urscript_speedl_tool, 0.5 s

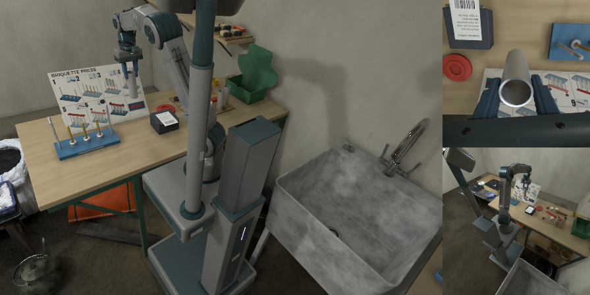R -353 551 1105, 0 100 0, -73 0 -68, 37. Base. Camera 866, 7 65 76, 99 -11 0

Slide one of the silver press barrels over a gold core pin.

speedl(in_tool([-0.029, 0.241, -0.032, 0.01, 0.01, -0.30]), a=5)
rq_move(192)
set_base([0.000, 0.000, 0.000])
